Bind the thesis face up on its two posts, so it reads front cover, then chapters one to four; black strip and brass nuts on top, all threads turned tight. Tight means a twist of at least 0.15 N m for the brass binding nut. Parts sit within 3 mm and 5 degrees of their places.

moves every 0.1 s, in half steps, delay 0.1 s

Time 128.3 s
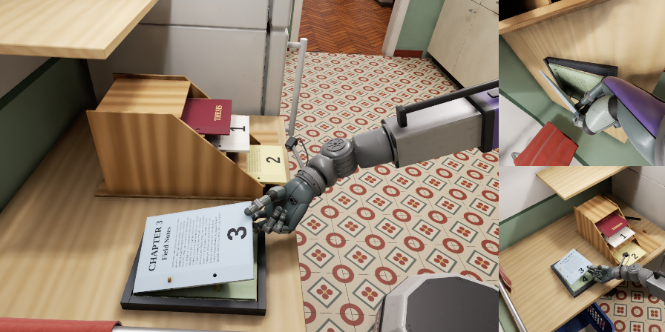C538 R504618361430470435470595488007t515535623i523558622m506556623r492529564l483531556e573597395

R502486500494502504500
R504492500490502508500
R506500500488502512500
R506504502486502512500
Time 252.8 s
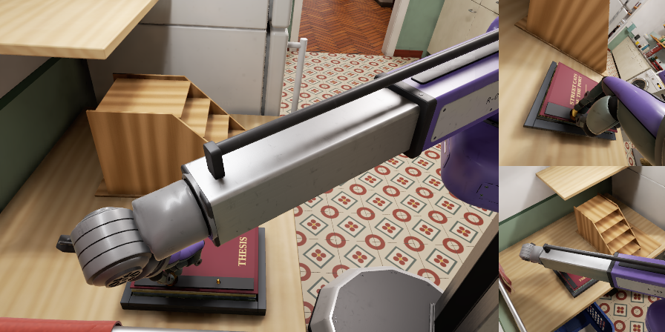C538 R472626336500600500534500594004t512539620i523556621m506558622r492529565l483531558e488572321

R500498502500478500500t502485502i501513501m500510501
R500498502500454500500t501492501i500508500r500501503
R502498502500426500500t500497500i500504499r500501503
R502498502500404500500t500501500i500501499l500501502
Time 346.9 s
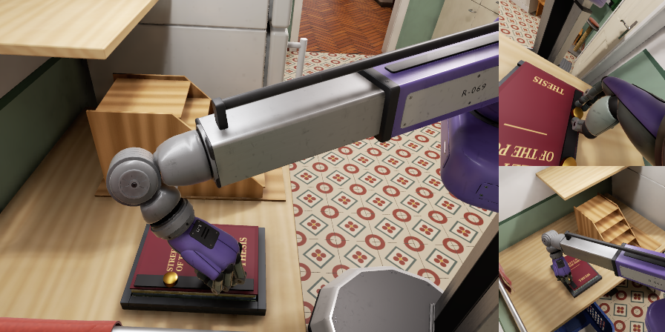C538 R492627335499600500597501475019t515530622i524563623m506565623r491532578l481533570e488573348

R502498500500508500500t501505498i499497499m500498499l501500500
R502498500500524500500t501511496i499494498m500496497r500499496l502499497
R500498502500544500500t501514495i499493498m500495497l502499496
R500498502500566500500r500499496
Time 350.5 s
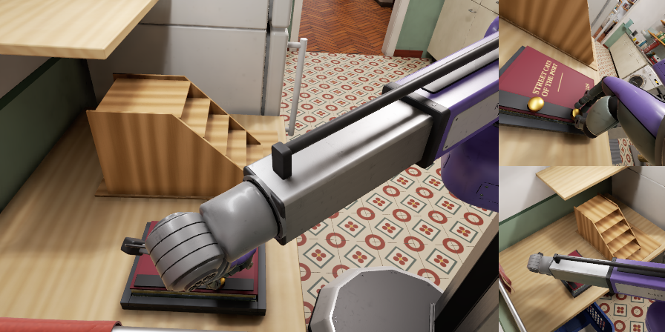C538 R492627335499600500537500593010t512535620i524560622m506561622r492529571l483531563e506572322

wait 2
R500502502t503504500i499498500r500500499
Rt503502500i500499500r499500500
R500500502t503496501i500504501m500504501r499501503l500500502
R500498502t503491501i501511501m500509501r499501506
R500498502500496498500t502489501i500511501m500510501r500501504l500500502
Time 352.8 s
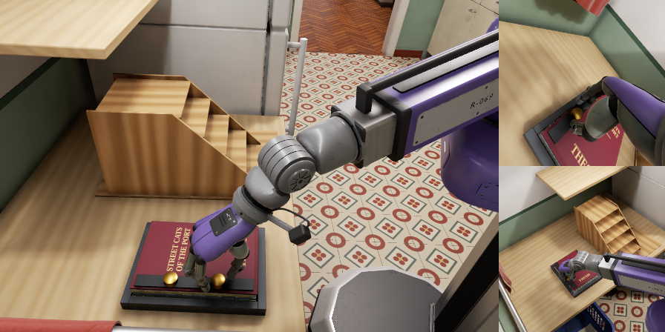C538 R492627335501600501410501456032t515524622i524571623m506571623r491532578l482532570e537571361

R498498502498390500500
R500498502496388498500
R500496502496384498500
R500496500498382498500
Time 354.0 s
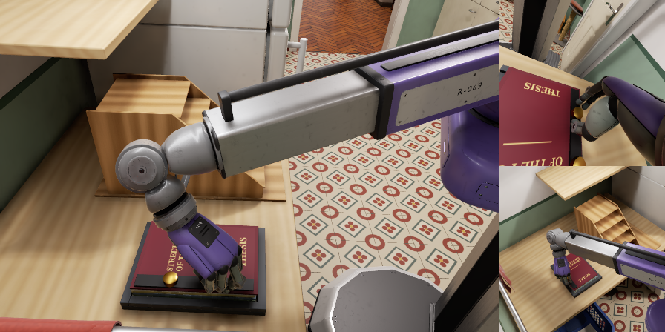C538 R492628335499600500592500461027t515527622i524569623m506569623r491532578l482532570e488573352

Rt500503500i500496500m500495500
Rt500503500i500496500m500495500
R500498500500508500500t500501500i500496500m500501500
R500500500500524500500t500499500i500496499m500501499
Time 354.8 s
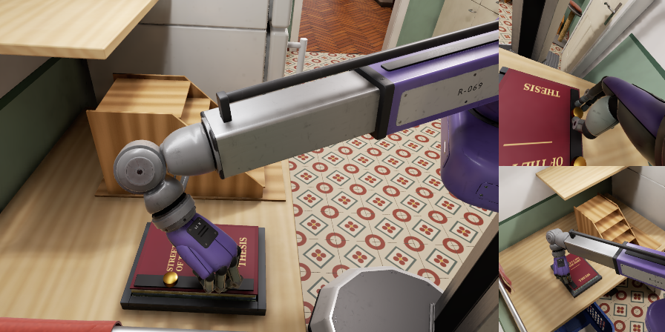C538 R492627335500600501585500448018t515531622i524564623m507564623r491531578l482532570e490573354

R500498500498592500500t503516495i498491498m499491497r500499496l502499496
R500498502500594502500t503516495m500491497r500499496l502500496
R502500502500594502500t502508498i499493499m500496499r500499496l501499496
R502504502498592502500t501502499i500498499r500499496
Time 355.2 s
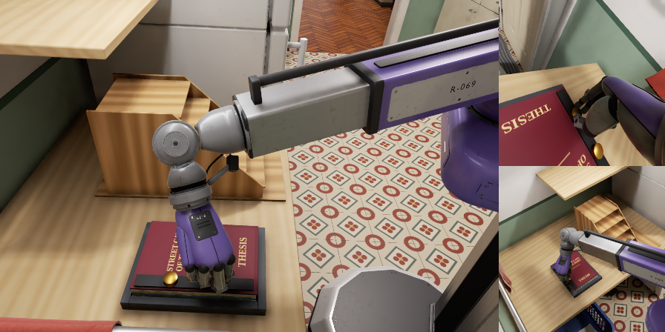C538 R491627335500600501538501407007t515537620i523561622m506558621r491530574l483531564e501572366

R502504502498590502500t502503499r500499496l500500498
R502504502500592502500t502505498i500498499m500499499r500500496
R502504502500592502500
R502504500500592502500t502507498i499496499m500498499r500500497
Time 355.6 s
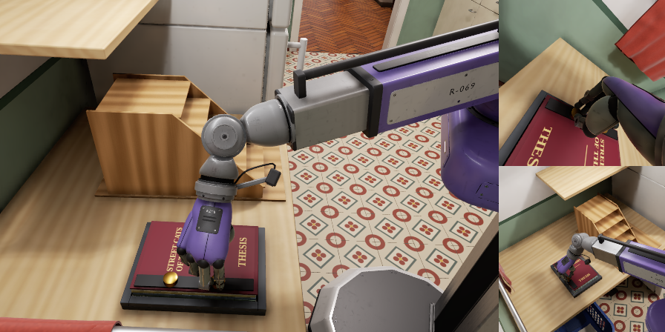C538 R491627335501600500475500403007t514537620i523560622m506557621r492529570l483530560e518571370

R502504500500592502500t502509497m500497499r500500497
R502504500500592502500t502510497i499495499m500496499r500500496l500500499
R502504500500592502500
R500504500502590502500t503512496i499495499m500495498r500500496l501500499
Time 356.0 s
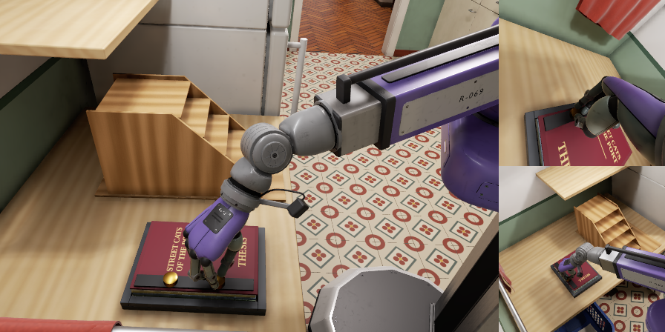C538 R492627335501600500422500438006t514537620i523559622m506557621r492529568l483531559e533571365

R500504500502592502500
R500504500502592502500
R500504500500592502500r500500497l500500499
R498504500502592500500
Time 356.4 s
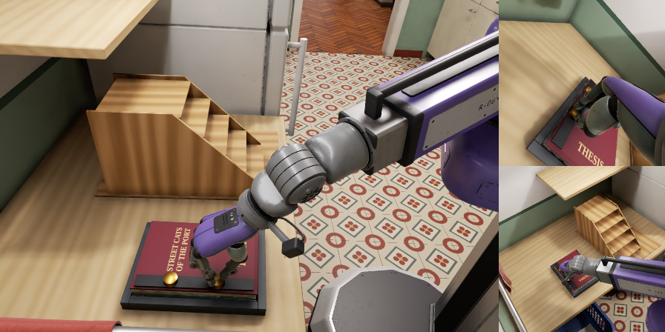C538 R492627335500600500400500496005t513537620i523558622m506557621r492529566l483530558e540571352

R498504500502592500500
R498504500502592500500
R498504500502594500500
R498504500502594500500
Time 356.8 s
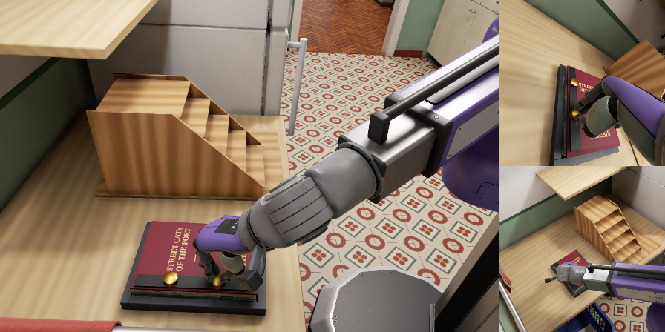C538 R492627335500600499417500556005t512538620i523557622m506557621r492529564l483530556e537571337

R498504502502594500500
R498504502502592500500
R498504502500592498500
R498504502500592498500
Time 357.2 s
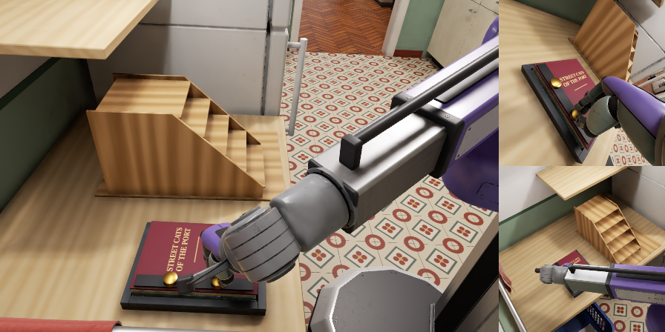C538 R492627335499600500468500595004t511538620i523557622m506558621r492529564l483530556e525572325

R498504502502584498500
R498504502502572498500
R498504502500552498500
R498504502500526500500
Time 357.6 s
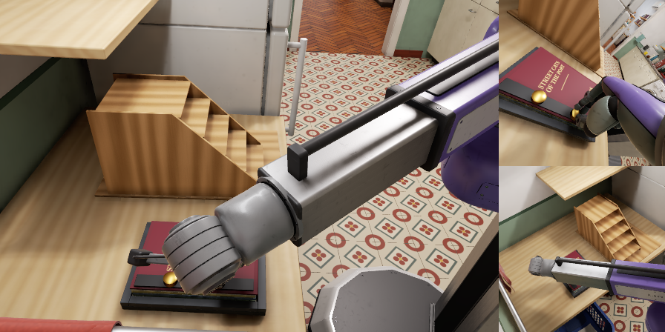C538 R492627335500600500525500597004t511538620i523557622m506558622r492529564l483530556e509572321

hold
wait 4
R498502502t506508497i500499499m500497498r499500500l501500502
R498498502t505499500i501507501m500503500r499501505l501499505
Rt504489502i501515502m500510501r499501507l500501508
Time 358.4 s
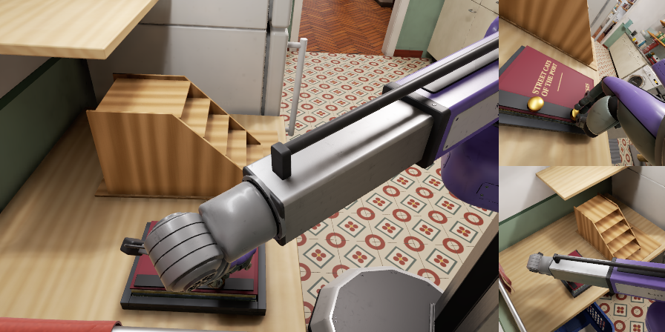C538 R492627335499600500536500593005t511538619i523557622m506559622r492529565l483530557e506572322

R498496504500496500500t503486502i501513501m500511501r499502511l499502512
R500498504500478500500t501486502i500509500m500509501
R502498502500454500500t500494501i500502499
R504500500500424500500r500501502
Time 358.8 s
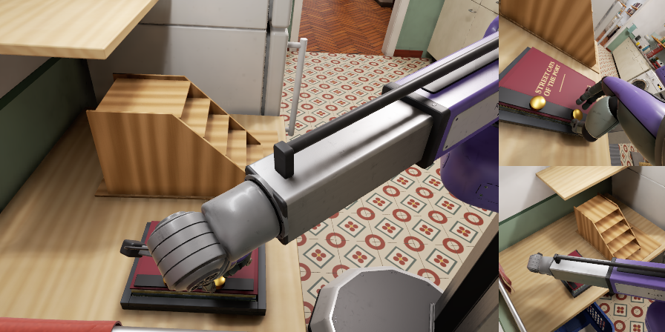C538 R491626335500600500527500596031t515525622i524571623m506570623r491531577l482532568e507572322

R502498500500400500500l501501502
R502498502500386500500
R502498502500384502500
R502498502500384502500
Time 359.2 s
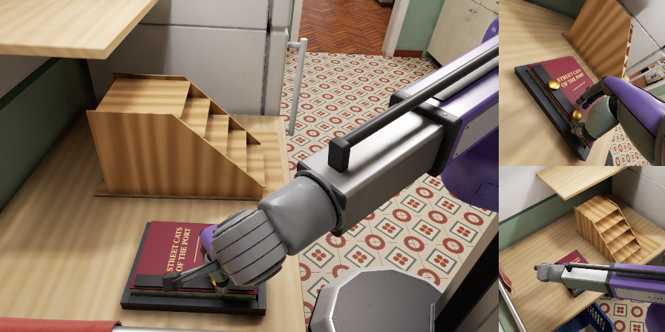C538 R491627335501600500460501592032t515524622i524571623m506571623r491532578l482532570e523572325

R502498500500384502500
R502500502500384502500
R502500502498386502500
R502498502498388502500
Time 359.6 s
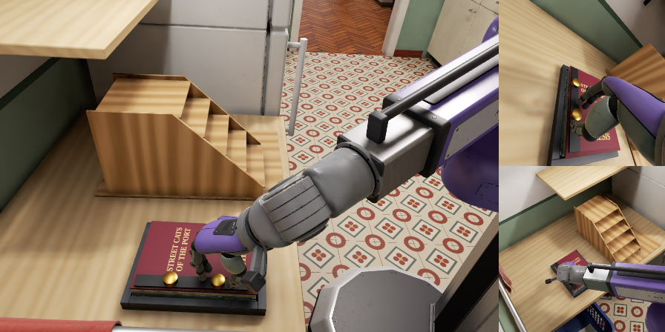C538 R492627335501600501407501536032t515524622i524571623m506571623r491532578l482532570e538571340

R500496502498392502500
R500498502496396502500
R500498502496398500500
R500498502496398500500
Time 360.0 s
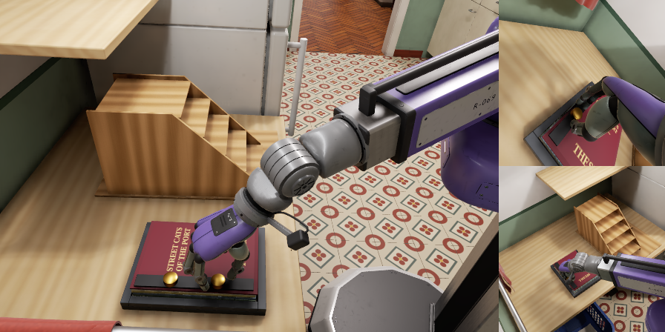C538 R492627335500600501407501463032t515524622i524571623m506571623r491532578l482532570e539571357

R498498502498394500500
R498498502498390500500
R500498500496388500500
R500498500496384498500
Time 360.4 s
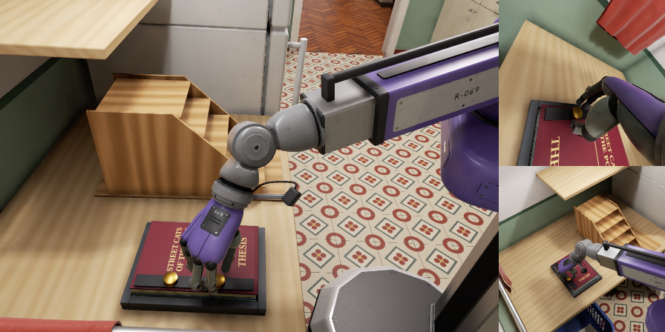C538 R492627335500600502456501410032t515524622i524571623m506571623r491532578l482532570e527571368

R500498500498384498500
R500498500498384498500
R500498502498384498500
R500496502500386496500
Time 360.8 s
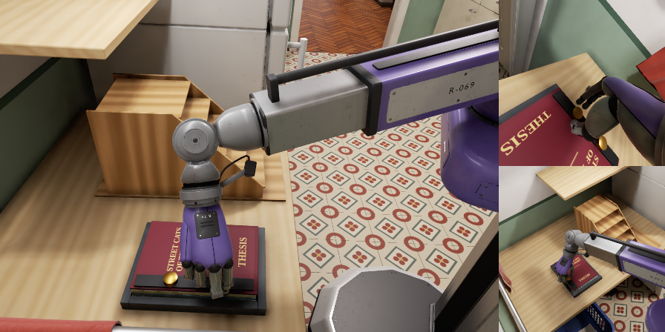C538 R492628335499600500534501406032t515524622i524571623m506571623r491532578l482532570e506572368

R500496502502384498500
R500496500502392498500t500503500i500499500m500497500
R502496500500408498500t500505500i500497500m500495500
R502496500500436496500t500505500
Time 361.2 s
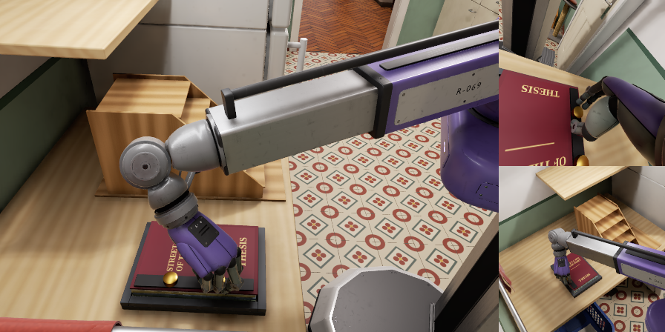C538 R491628335499600500589501455029t515526622i524570623m506569623r491532578l482532570e490573355

R502496502502466498500t500505500i500497500m500495500
Rt500504500i500497500m500495500
Rt500504500m500495500
R500498500500508500500t500499500i500497501m500501500
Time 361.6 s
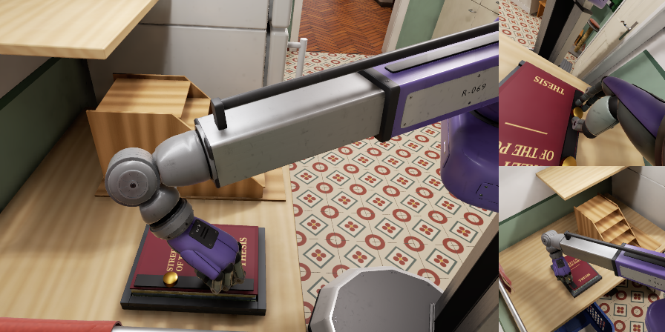C538 R492627335500600500597500475020t515531622i524566623m506564623r491532578l482532570e487573348

R500500500500524500500i500497500m500501499
R502500502500548500500t500499500i500496500
R502498502500570500500t500505499i500498500m500496499r500499499
R502498502498584500500t501511497i499495499m500493498r500499497l501499498
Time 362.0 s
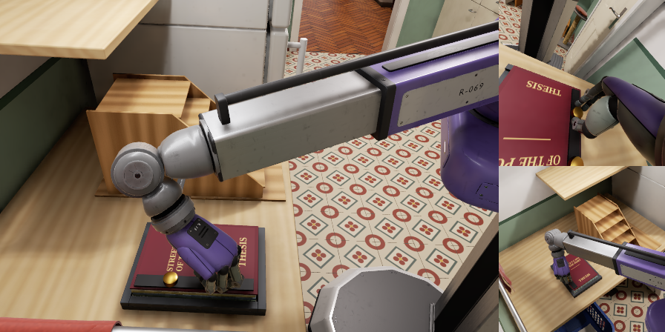C538 R492627335500600501589500454020t515530622i524564623m506565623r491532578l482532570e488573351

R500498502498592500500t502517494i498492498m500490497r500499496l501499496
R502498500498592500500t503518493i498490497m500490496r500499496l502499496
R500498500500592502500r500499496l502499496
R500502500500592502500t502509497i499496499m500496499r500499496l501500496
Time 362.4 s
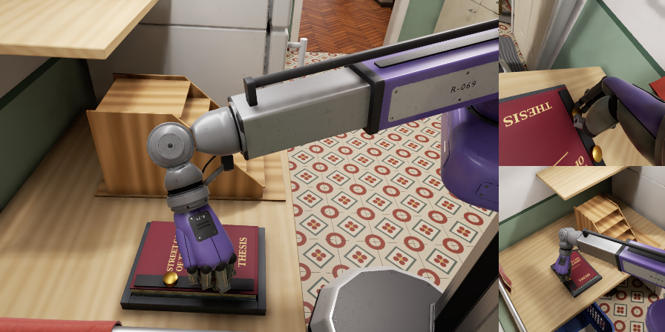C538 R492627335501600500545500411007t515538620i523560622m506559621r491531575l483531566e497572364

R502504502498592502500t502507498r500499496l501499496
R502504502498592502500t502508497i500499500r500499496
R502504500500592502500t502510497i500498500m499497499r500499496l501500497
R502504500500592502500t502511496i499497499m499496498r500499496
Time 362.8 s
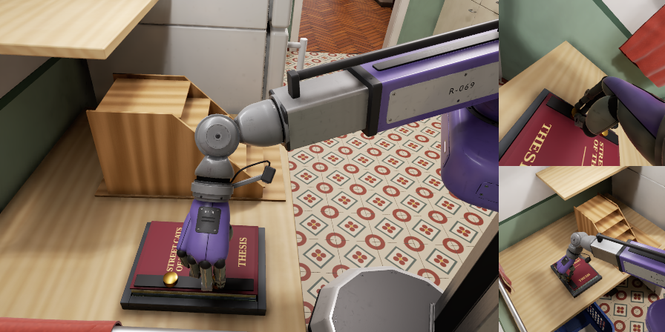C538 R491627335501600500483500401006t514538620i523559622m506558621r491530571l484530561e514572370

R502504500500592502500
R500504500500592502500t503512495i499497499m500496498r500500496l500500498
R500504500502592502500
R500504500502592502500r500500496l500500498
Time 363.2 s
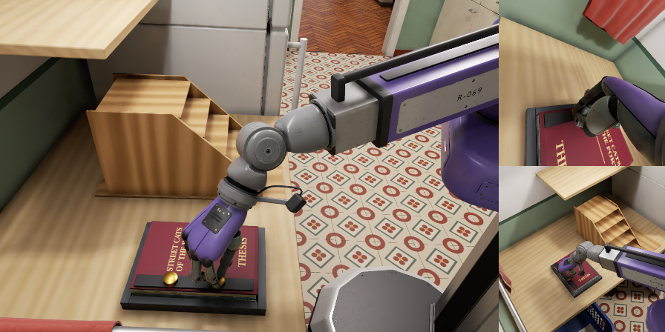C538 R492627335501600500427501431005t514538620i523558622m506557621r492529568l483531558e530571367

R500504500500592502500
R500504498500592502500r500500496
R498504500502592502500
R498504500502592502500
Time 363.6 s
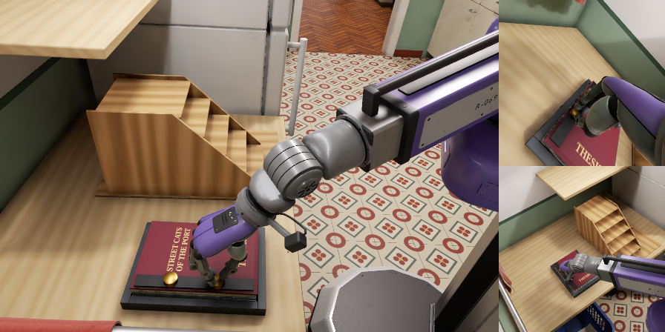C538 R492627335501600499401501488005t513538620i523558622m506558621r492529565l483531556e540571356

R498504500502592502500
R498504500502594500500
R496504500502592500500
R496504500502592500500
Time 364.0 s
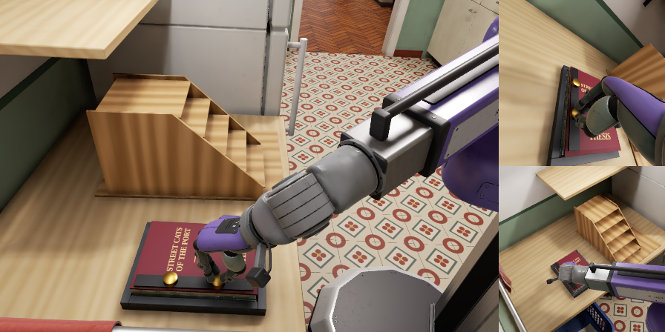C538 R492627335500600499414500550005t512538620i523557621m506558621r492529564l483531556e539571341

R496504500502592500500
R496504502502594498500
R498504502502592498500
R498504502502592498500
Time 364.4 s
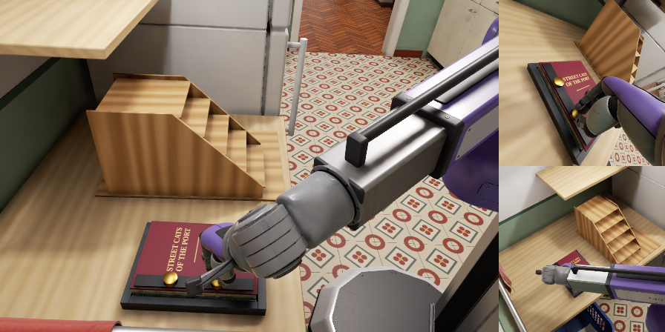C538 R492627335500600499460500592005t512538620i523557621m506558621r492529564l483531556e528572328

R496504502500592500500
R496504502500586500500
R496504502500572498500
R496502502502552498500
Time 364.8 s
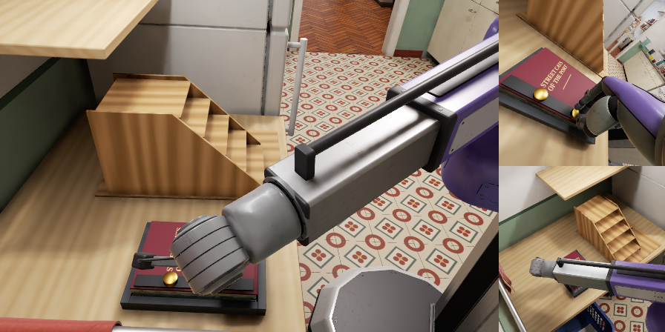C538 R492627335499600500520501598004t511538619i523557621m506558621r492529564l483531556e513572322

hold
R498502504500508498500
hold
hold
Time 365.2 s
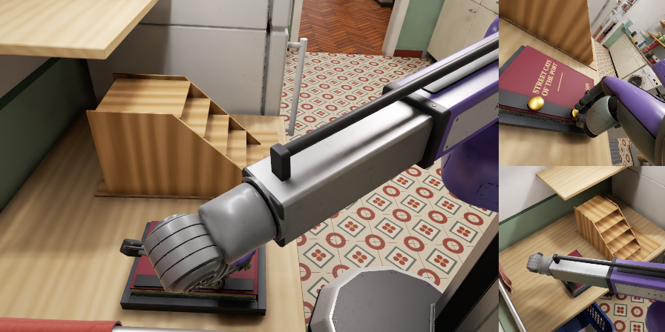C538 R492627335500600500536500593004t511539619i523557621m506558621r492529564l483531556e506572322

hold
R498500504t505509497i500499500m500496499r500500499l500500502
R498498504t505501500i500504501m500502500r500500503l500501504
Rt504491502i501510501m501509501r499501510l500501511
R498496504500496500500t504486502i501511501m501512501r499501509l500501512
R500498502500480500500t502486502i501511500
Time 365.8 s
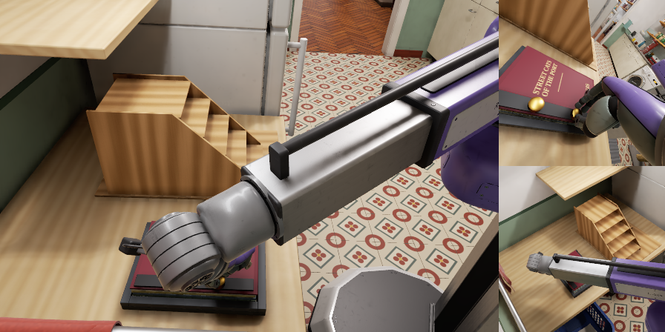C538 R491627335500600500536500593014t514534620i523563623m506564622r492529571l483531563e506572322

R502498500500456500500i500505500r500501503l500501506
R502500500500428500500t500497500r500501503l500501502
R502500502500406502500r500501502l500501502
R502500502500394502500t500501500l500501502
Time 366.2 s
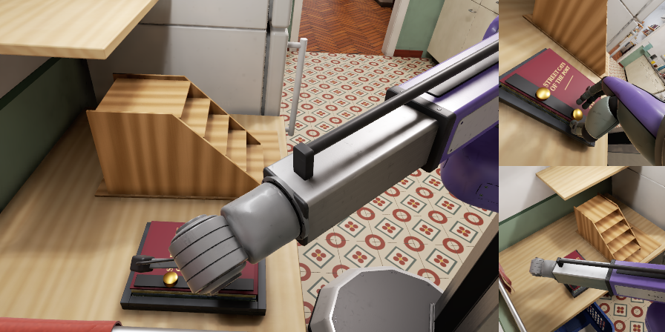C538 R491627335501600500501500600032t515524622i523571623m507571623r491531577l482532569e513572322

R502498502500390502500
R502498502500390502500
R502498500500392502500
R502500502500390502500
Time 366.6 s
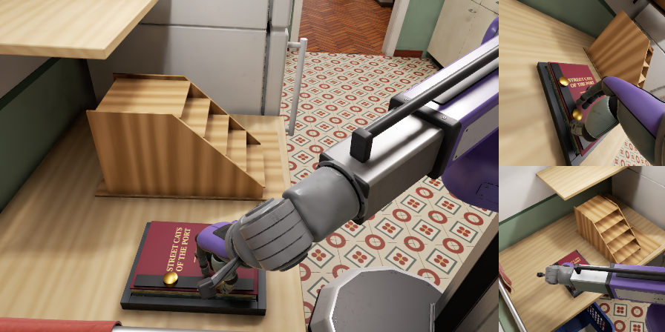C538 R491627335501600500433500574031t515524622i523571623m507571623r491531578l482532570e531572330

R502500502498390502500
R502500502498390502500
R500498502498392502500
R500498502498396502500
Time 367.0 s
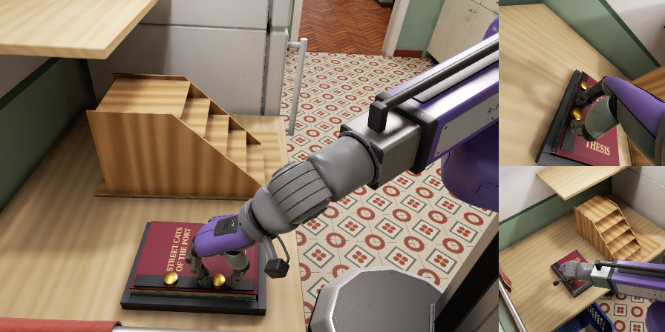C538 R492628335501600501400501507031t515524622i523571623m507571623r491531578l482532570e540572347

R500496502498400502500t500501500i500501500
R500496502498410502500t500504500i500498500m500496500
R498496502498424500500t500505500i500497500
R500498502496452500500m500496500
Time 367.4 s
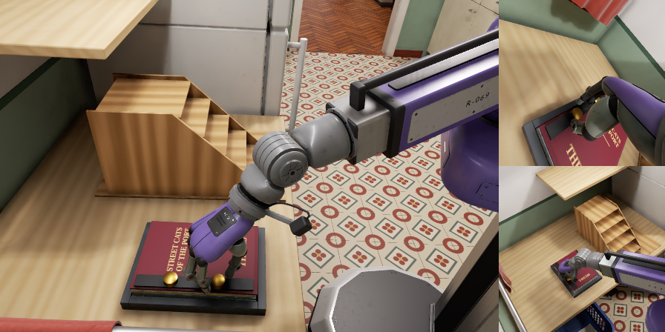C538 R491627335500600501416500445028t515527622i523570623m507569623r491531578l482532570e536571362

R500498502t500504500i500497500m500496500
R500498502498496500500t500499500i500497500m500496500
Rm500496500
R500500502500512500500i500497500m500496500
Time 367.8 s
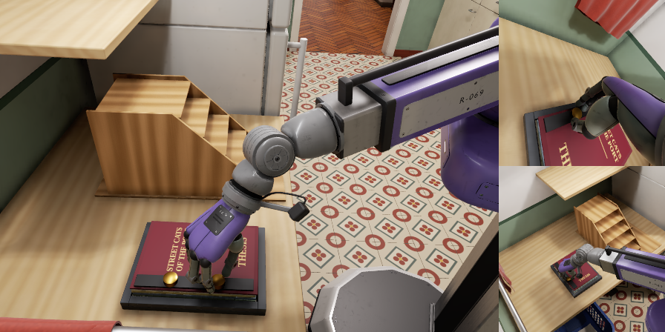C538 R491627335500600500426500433022t515528622i523566623m507564623r491531578l482532570e533572365

R502500502500530500500i500497500m500496500
R502500502500554500500i500497500m500496500
R502500500500572500500i500497500m499500500
R502500500500580500500i500496500m500501500
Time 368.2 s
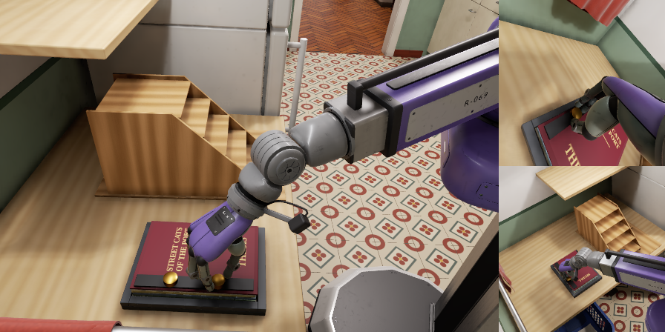C538 R491628335500600500411500454020t515527622i523563623m507560623r491531578l482532570e536572363

R502500500500584500500t500505499i500499500m500497499
R502500502502586500500t501517495i499494499m500491497r500499497l501500498
R500498502502586502500t503527490i498489497m499485494r500499496l502499496
R500498500502586502500t504529488i498486496m499484493r500499496
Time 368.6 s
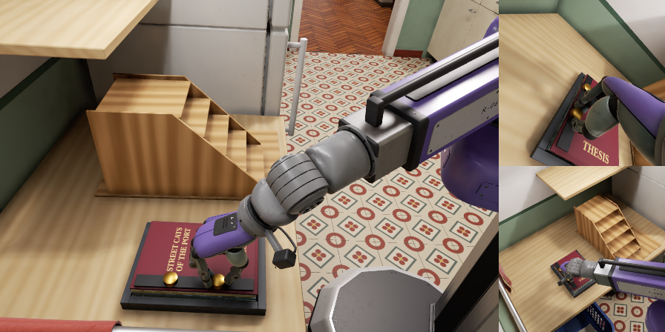C538 R491628335501600499401501511017t514529622i524561623m507560623r491531577l482532569e540572351

R500498500502586500500t505530487i498486495m499483492r500499496l502499496
R500498500502586500500i498486496r500499496l501499496
R500498500502586500500t507530487r500499496l501499496
R500500498502584500500t509530487i497488496m495482491r500499496l501499496
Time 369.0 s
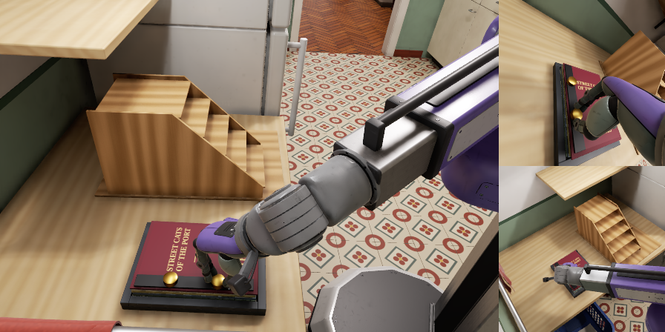C538 R491628336500600500423500564015t511530621i524559622m511560624r492530573l483531564e536572337

R500500498500584500500t511530487m494481490r500499496l501500496
R500508498500586498500t507525489i498492497m495483493r500499496
R498508498500586498500t508527489i498491497r500499496
R498508498500586498500t508527488r500500496l500501498
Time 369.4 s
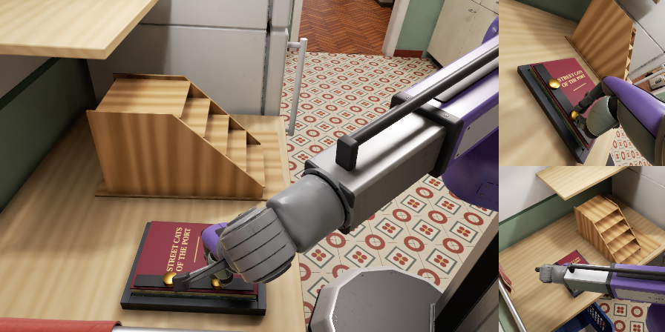C538 R492627336499600500472500596004t509536620i522552620m510557623r492528569l484530559e525572326

R498508498500584500500
R498508498500574498500
R498508498498562498500m495483492r500500497
R498508496498538500500
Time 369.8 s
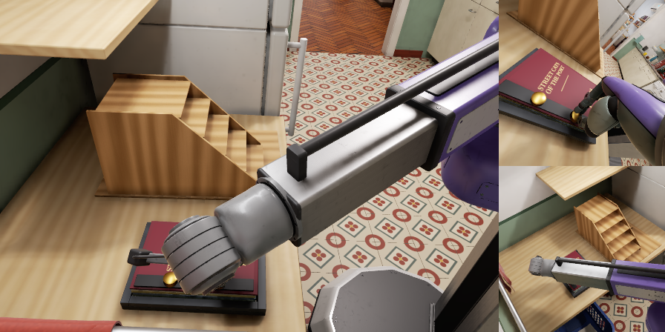C538 R492627336500600501525499597001t506537620i521550619m510556623r492529566l483531557e511573321

R498508498498518500500
hold
hold
hold
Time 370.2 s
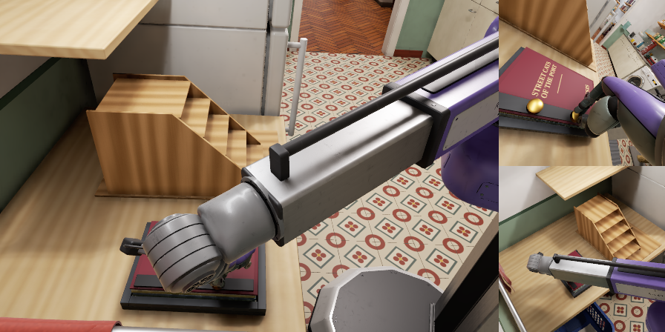C538 R492627336500600502537499593000t505537620i521549619m509556623r492528565l483531557e506573322

R498504496t512523489i500496498m496485492
R498500496t511512495i501504501m497493496r500500503l501500505
R498498498t509496500i502515503m499507499r499502510l500501511
R498496498t508487502i502519504m500513500r499502509l499501512
R498492502t507485502i501518502m500514500l499501509
R500486502498500500500m499511500r500501503l499501506
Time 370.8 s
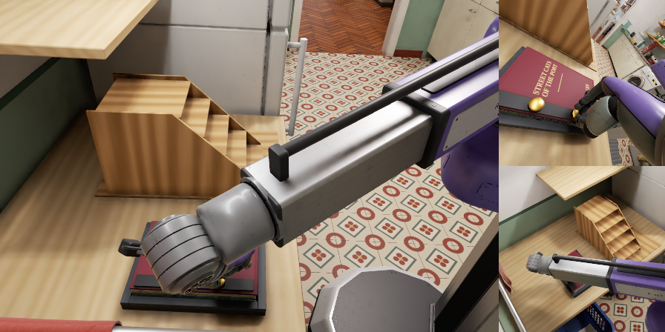C538 R491626335500600501537499593013t513534620i523562622m507562622r491530574l483531565e506572321

R502484502t501496501i500503500m499504500r500501502l500501502
R502484502m499500500l500501502
Rt499501500
Rm500499500
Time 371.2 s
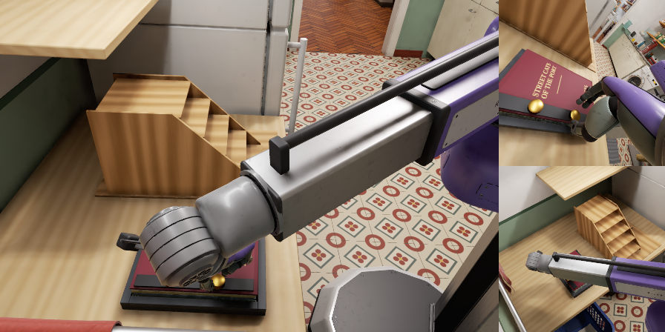C538 R491624335500600500537500593033t516524622i523571623m506572623r491531578l482532569e506570322

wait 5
Rt500496501i500505500m500496499
Rt500486502i498516500m499488495
Rt500476502i496526498m499475481
Rt500475500i493527495m499475474
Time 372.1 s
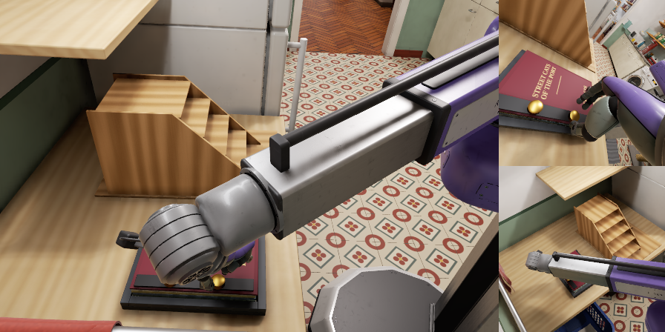C538 R491624335500600500537500593036t515520623i523576624m506566621r491532578l482532570e506570322

Rt500478498m502479472
Rm501490485
Ri498503499m501495492
Rm500498495
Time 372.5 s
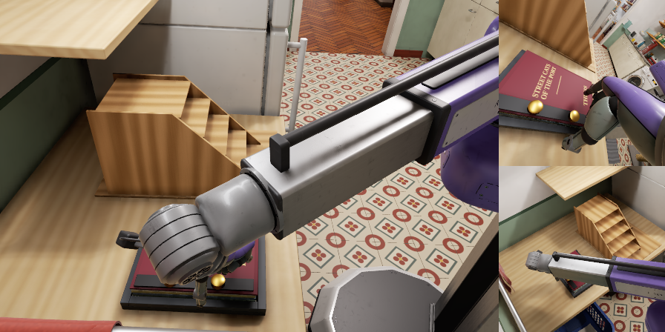C538 R491624335500600500537500593063t515492623i516603619m506538592r491532578l482532570e506570322

hold
hold
hold
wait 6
R504498502500478500500t500501500i500499500
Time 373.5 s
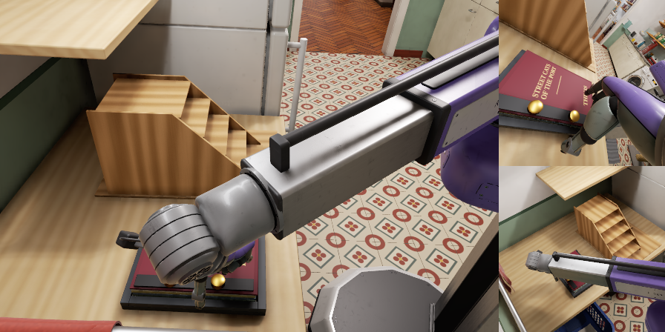C538 R491624335500600500537500593065t515490622i515603618m506536587r491532578l482532570e506570322

R506498502500452500500t500505500i500496501
R506498502500422500500t500508500i500493502
R504498502500400500500t500510500i500491503
R502498500500388502500t500510500
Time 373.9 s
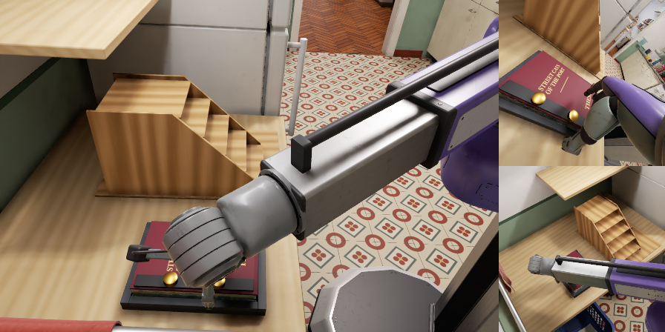C538 R492624335500600500508500600058t515495622i515600619m506536587r491532578l482532570e514569322

R502498502500384502500t500511500i500494501
R502498500500384502500t500511500i500494501
R502498500498386502500t500510500i500492501
R502498500498384502500t500507500i500493501
